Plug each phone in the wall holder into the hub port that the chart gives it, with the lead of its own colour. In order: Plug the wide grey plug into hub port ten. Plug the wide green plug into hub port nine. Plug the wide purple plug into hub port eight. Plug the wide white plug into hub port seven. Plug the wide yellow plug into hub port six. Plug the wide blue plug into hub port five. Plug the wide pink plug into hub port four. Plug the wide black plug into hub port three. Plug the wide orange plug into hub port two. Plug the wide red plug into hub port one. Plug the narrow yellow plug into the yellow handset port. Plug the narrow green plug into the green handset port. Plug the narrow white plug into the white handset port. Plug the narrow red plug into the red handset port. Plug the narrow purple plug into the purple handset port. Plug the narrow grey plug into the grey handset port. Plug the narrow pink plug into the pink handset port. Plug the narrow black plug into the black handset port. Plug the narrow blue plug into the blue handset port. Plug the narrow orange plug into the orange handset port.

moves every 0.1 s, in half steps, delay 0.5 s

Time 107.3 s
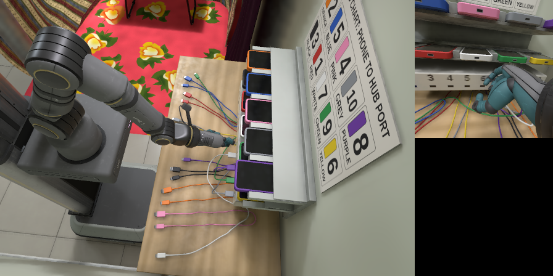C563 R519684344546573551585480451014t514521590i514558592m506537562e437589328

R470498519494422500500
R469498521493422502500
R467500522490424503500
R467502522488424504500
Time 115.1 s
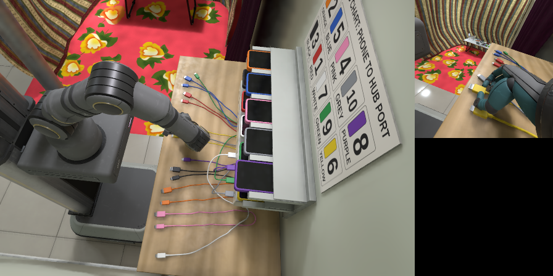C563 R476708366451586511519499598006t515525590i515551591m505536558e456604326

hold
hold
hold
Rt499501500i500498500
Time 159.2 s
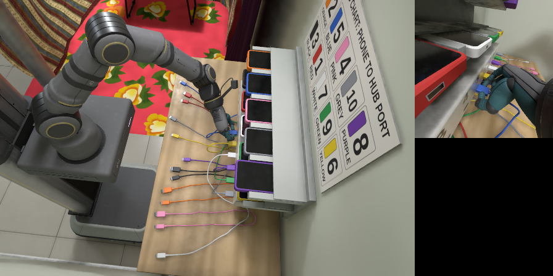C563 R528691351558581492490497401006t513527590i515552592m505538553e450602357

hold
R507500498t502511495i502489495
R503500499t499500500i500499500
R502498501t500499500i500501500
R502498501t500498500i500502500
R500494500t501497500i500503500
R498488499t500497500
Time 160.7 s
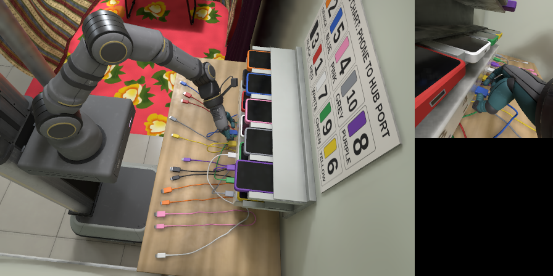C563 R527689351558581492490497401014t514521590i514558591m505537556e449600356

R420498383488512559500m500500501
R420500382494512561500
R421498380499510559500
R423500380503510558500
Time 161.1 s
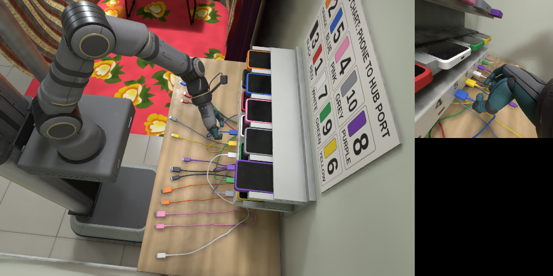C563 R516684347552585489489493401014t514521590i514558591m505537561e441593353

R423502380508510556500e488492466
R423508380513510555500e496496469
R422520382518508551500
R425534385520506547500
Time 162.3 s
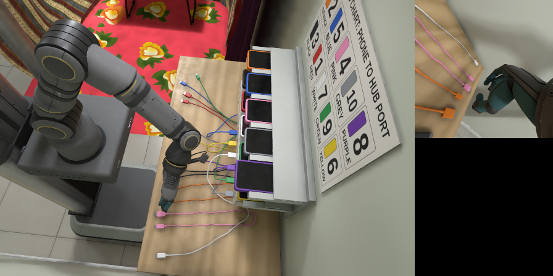C563 R474692294467594496487491401014t514521590i514558591m505536562e440590335

hold
R499506489500488500500t500502500i500498500
R499516478500476500500
R498526476502472501500t500506499i501495499m500500498
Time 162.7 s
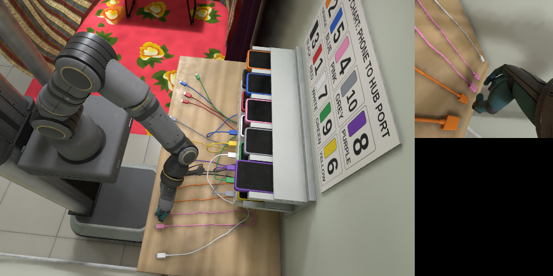C563 R471700290465594497486492401014t514521590i514558591m505536562e446594333

R498534482502474501500t500499500i500499500m500501500
R499532491t500504499i500496499m500500499
R499528496t500499501i500500501m500500501
Rt500501500i500497500
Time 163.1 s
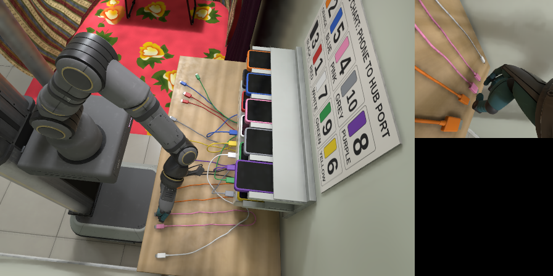C563 R472701289465594496490491401013t514522590i514558591m505536562e446594333

R501508498t500498501i500501501
hold
hold
hold
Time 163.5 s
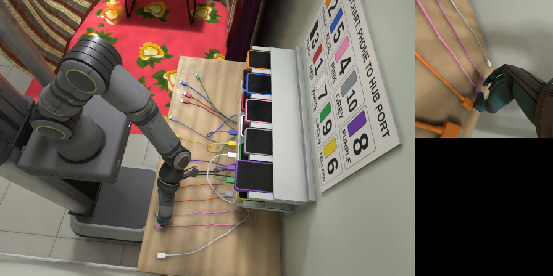C563 R471706287465593492503492400009t514524590i515555591m505537561e448595333

R500498500t500504500i500495500
R500496500
Ri501495500
Rt500498500i500499499
R491502495t501500499i501497498m500500499
R482504492t501501499m500500497
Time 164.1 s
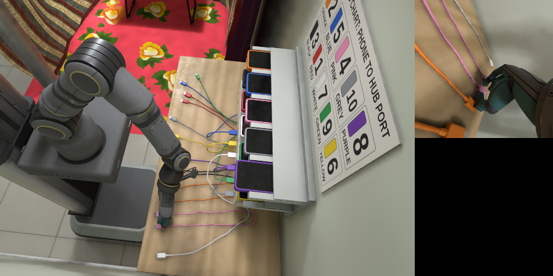C563 R471708286466594492503492400009t514524590i515555592m505537562e449597333

R474506489t501502499
R472508488m500500497
R478510490m500500497
R486514493500500500500
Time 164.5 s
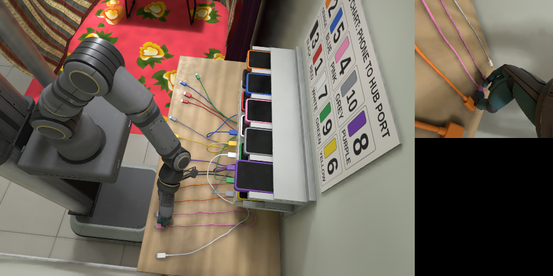C563 R471707286466594492503492400005t514526591i515552592m505537562e449596333

R493512496m500500498
R497510497
hold
hold
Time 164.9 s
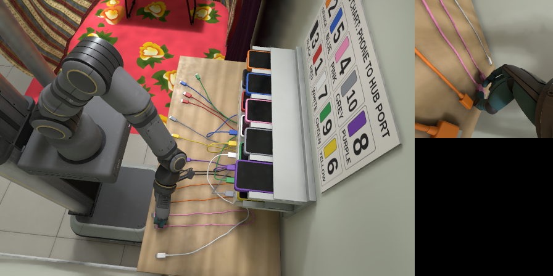C563 R468708285466594491503492400006t515525590i516551591m505537559e448596332

hold
R497502497
R498498499
R497496503
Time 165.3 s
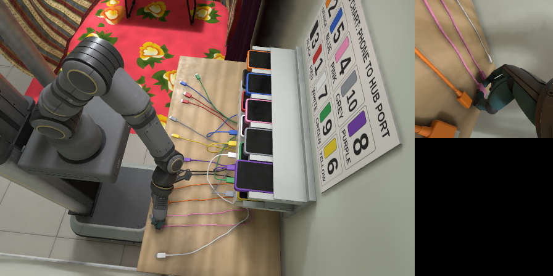C563 R467709285466594491503492400006t515525590i515551590m505537557e448596332

R497498509
R497500514
R499502516
R498506512
R500508506t499502499
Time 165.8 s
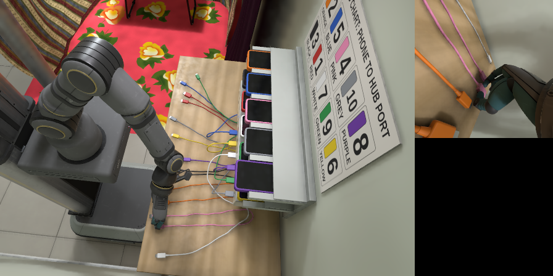C563 R466708285466594491503492400006t515525590i515551591m505537556e448596332

R499510502i500498500
hold
R500506500t500501500
R500506500i500497499
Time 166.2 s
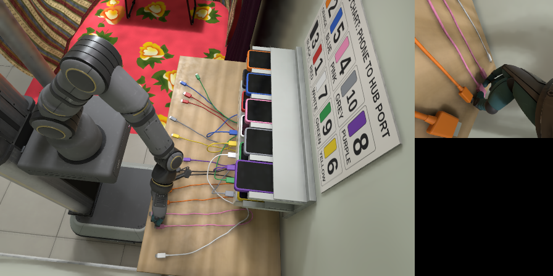C563 R466708287466594491503492400006t515525590i515551591m505537556e448595333

hold
Rt501501500i501496499
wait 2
Rt500501500i500498499
Rt499500500i499500500
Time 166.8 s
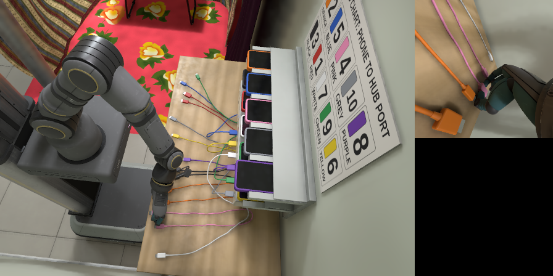C563 R466709287466594491503492400006t514526589i515552591m505537556e448596333

R500504500t500499500i500501500
Rt500498500i500501500
hold
hold
R500504500t500498501i500501501
hold
Rt500498502
Ri499502501
hold
hold
Rt502502502m500500506
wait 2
R499502497t501501500i500497499m500500501
R499498496t502505498i502492497m500500498
R499492496t502509497i502489495m500500497
R501484498
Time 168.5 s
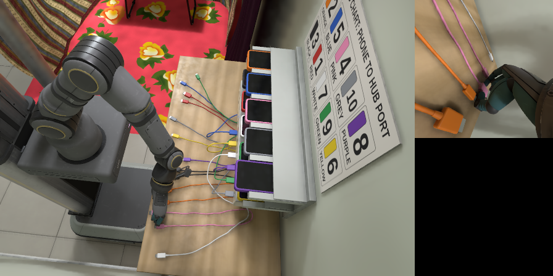C563 R466709288466594492503492400007t513525589i515554591m505536557e448596333

R500478500t501507498i501493498m500500497
R500476500t500504498i500496499
R501474498m500500497
R501478498
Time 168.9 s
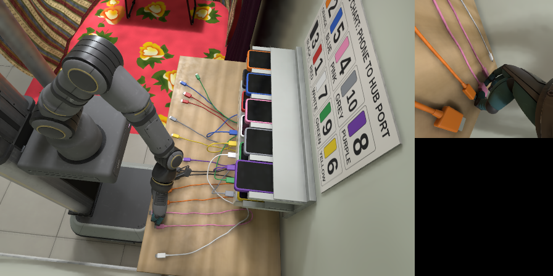C563 R466709288466594492503492400005t514527589i515553591m505536561e448596333

Rm500500497
R500494500
hold
Rt501505498i501495498m500501498
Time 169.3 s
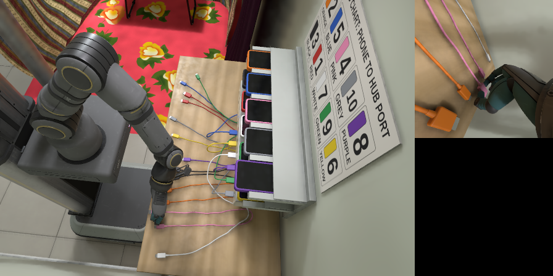C563 R466706288466594492503492400005t514527590i515552591m505536558e446594333

hold
hold
R502482507
R503462516
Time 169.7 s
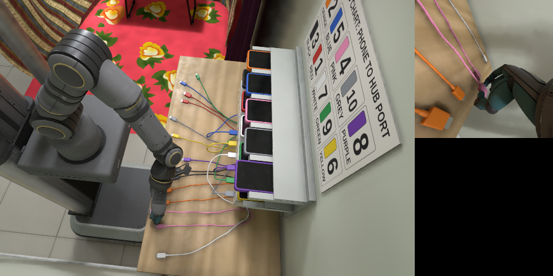C563 R466704287466594491503492400005t514527590i515552591m505537555e444592333

R507440534
R510432552
R514436575
R517450593t500507498i501494498
R519468606t500508497i501493497
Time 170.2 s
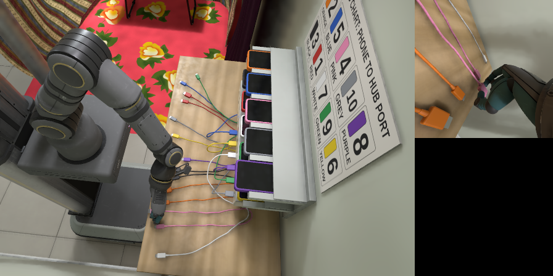C563 R466703288466594491503492400006t514527590i515552591m505537553e443592333

R519482610t501509496i502492496
R518494614t502510495i502490495
R518502614t502511495i502489495
R518514612
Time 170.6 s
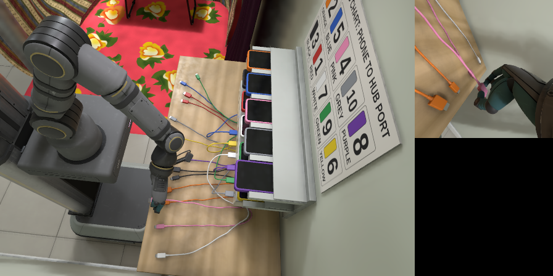C563 R467693295466594491504492400006t514527590i515552591m505538553e434587335

R518528608e540524543
R517550597t501510495i501491495
R514568583t501511495i501490495
R511580561t501512494i501489494
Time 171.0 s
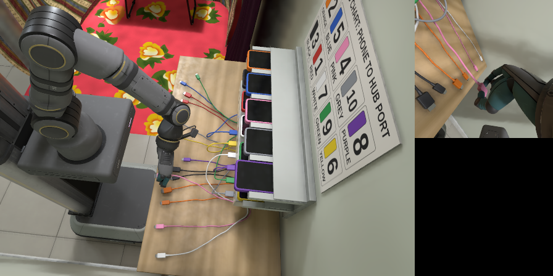C563 R471689313466594491504492400005t514527590i516552592m505538553e433586340

R508582539i502489494
R504568520
R501552509
R499530502
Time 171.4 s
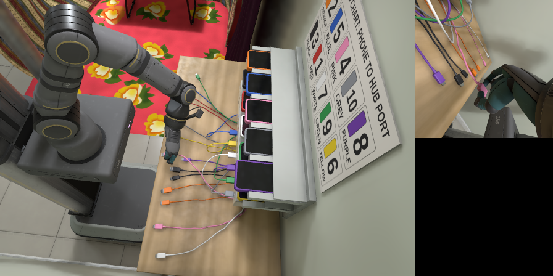C563 R474692331466594491503492400005t514527590i516552592m505538553e439590346

Rt501510495i501491495
Rt501506497i501494497
Rt501507497i501492497
Rt501509496i501491496
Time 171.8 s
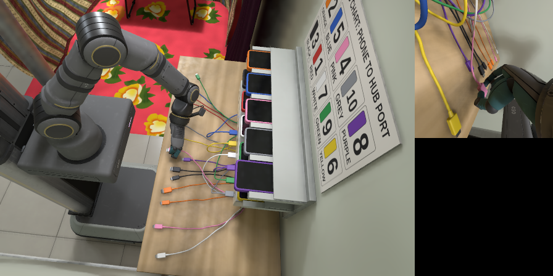C563 R476706340465593491503492400005t514527590i515552592m505538553e449598352

Rt501510496i501490496
Rt502511495i502489495
hold
hold
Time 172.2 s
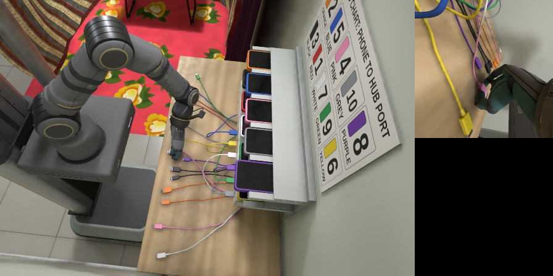C563 R476709340466594491503492400005t514527590i515552592m505538553e451600352

Rt501506498i501494498
Rt499500500i499500500
Rt499499500i499501500
Rt499498500i499502500
R501500498t500497500i500503500
R501500498t500496500i500503500
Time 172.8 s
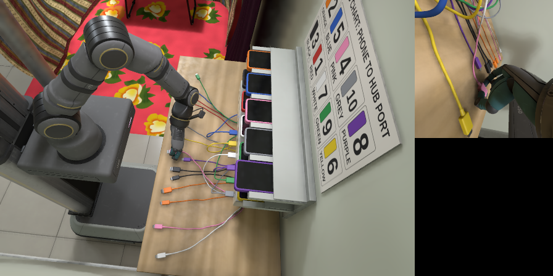C563 R476709340466594491503492400005t514527590i516552592m505538553e451600352

Rt500495502i499505501
Rt500495501
Ri499504500
Ri500501500
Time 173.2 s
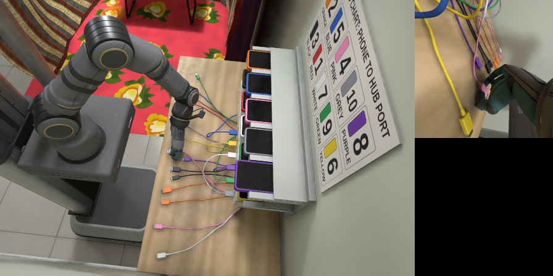C563 R476709340466594491503492400007t513526589i515554591m505538553e451600352

Rt500497501
Ri500499500
R501498498i500499500
R500494500
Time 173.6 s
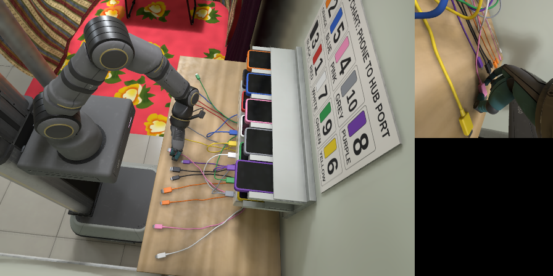C563 R476709340466594491503492400013t513522590i514558592m505538553e451600352

R500488500
R501480498t501501500m500500501
R510472497501494498500t501502500m500499505
R525466496504484495500m500499506
R542464495509468492500m500499506
R553472495515452488500m500500505
R557480494520438486500
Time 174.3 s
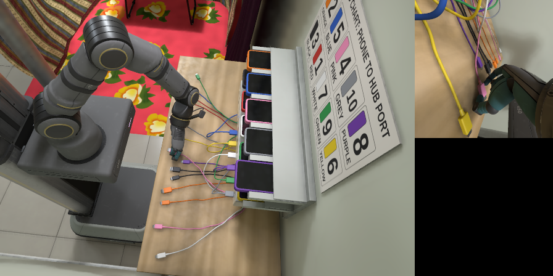C563 R476708340466594491503492400016t513519590i514558592m505538553e450600352

R553488495522430486500
R544492496524428487500m500500501
R535494495524428491500
R527496496525426494500
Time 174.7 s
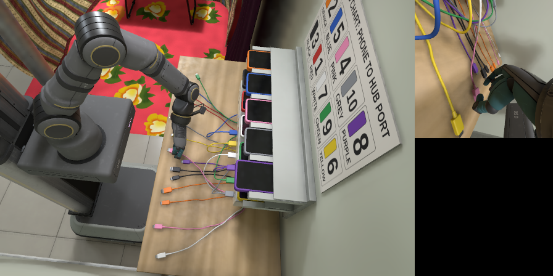C563 R479703340469595491511494401014t514521590i514558592m505536559e447596351

R523498495524426498500
R516500497522426499500
R512500496521426501500
R508500496519424500500
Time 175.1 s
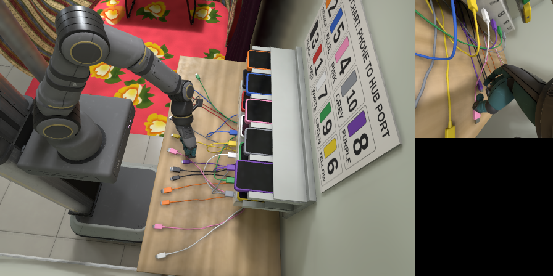C563 R489701339479598492546503411014t514521590i514558592m505536562e440591347

R505500498519424500500
R503500499517426500500
R501502498515428501500
R499502497515428501500
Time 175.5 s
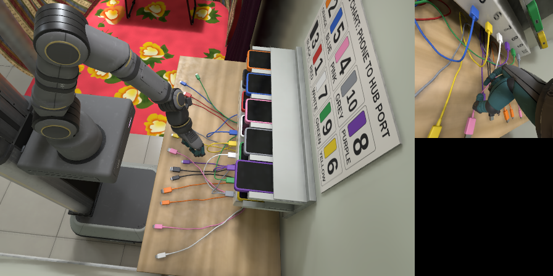C563 R493701338484599498578511439013t514521590i514558592m505536562e434587342

R497502497517428500500
R497500497519426500500
R495500496522426499500
R495498496521426501500
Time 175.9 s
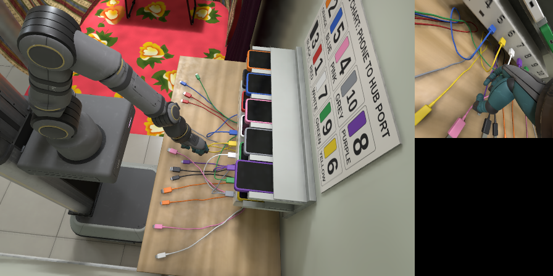C563 R494701338484599501597516479013t514521590i514558592m505536562e432586338

R492500497523426501500
R491498497523428506500
R491498497526428509500
R489498496525428513500
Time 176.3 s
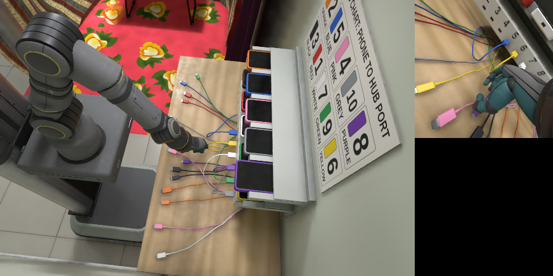C563 R493701338483599503596516522013t514521590i514558592m505536562e433586335

R487498495526428515500
R484498497523428519500
R480498497522430522500
R475498500519432525500
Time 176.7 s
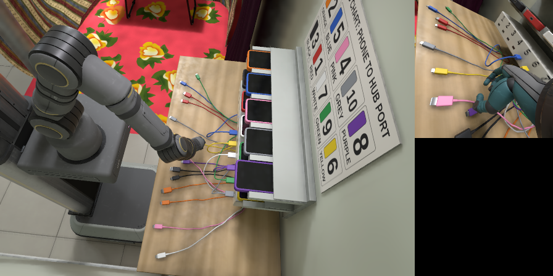C563 R492701338481598507578511562013t514521590i514558592m505536562e439590330

R470500500514436528500
R468506502509446524500
R463514502505464516500
R468516502503480510500
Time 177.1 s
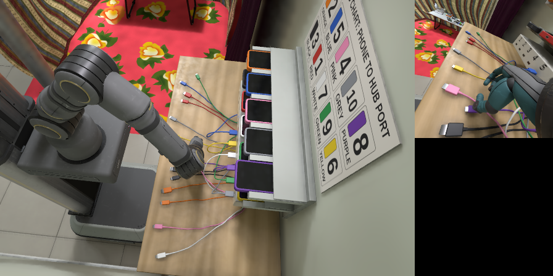C563 R490701338470595511546504589013t514521590i514558592m505536562e448596327

R478512501
hold
hold
hold
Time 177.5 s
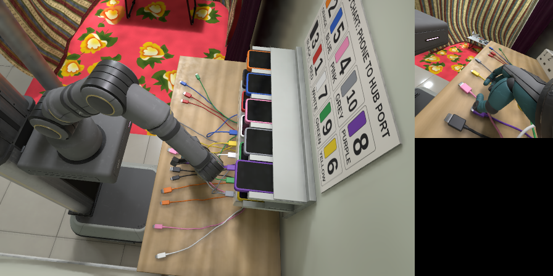C563 R485701338454588505510499600013t514521590i514558592m505536562e456604326

hold
R495502502500512500500
R490504505500526500500
R485508507500538500500
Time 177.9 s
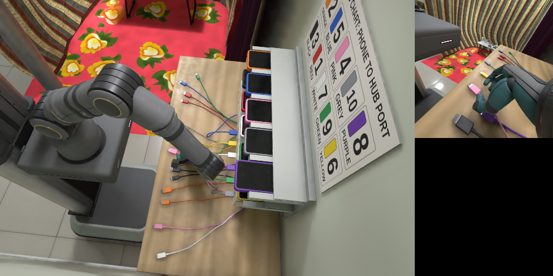C563 R481703338450586502501498600013t514521590i514558592m505536562e457606326

R485510506500544500500
R488512504500546500500
R490514503500544500500
R493518502500536500500
R496524501500524500500
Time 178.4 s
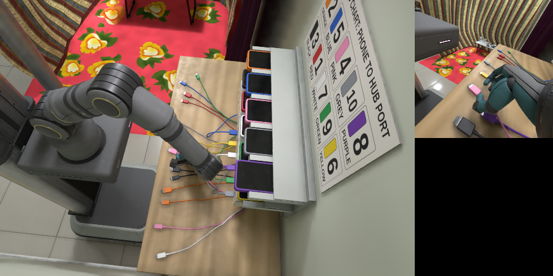C563 R480703339450586505506498600013t514521590i514558592m505536562e457605326

R497526501500514500500
R497524501
hold
hold
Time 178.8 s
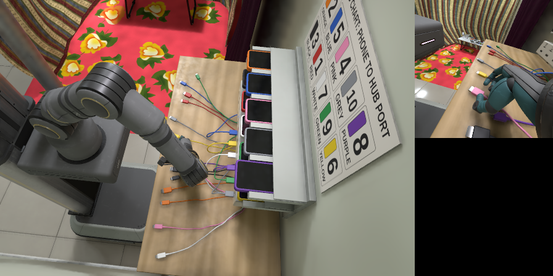C563 R478705340453586517531498595013t514521590i514558592m505536562e454602323

Rt500499501
hold
hold
Rt500504501i500495500
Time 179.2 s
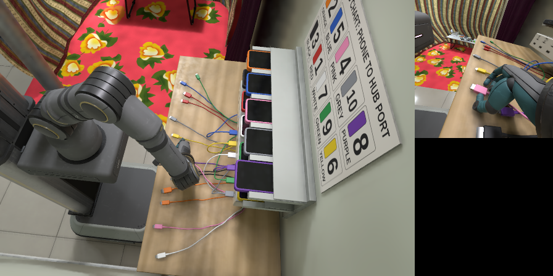C563 R477709341455586522542498591013t514521590i514558592m505536562e454603322

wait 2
R500502500i501495500
R500498500t499502500i500495500
R500492500t499503500
R500486500t499501499i500499499
R500478500t500505498i501495497m500500498
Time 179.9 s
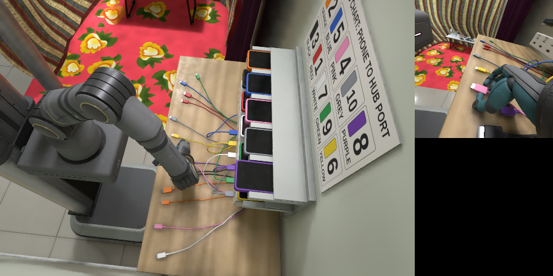C563 R477709341455586522542498591010t515523590i515555591m505536562e454603322

R500474500m500500497
R500472500t501503499i501496498
R500476500t501505498i501495498m500500497
Rm500500497
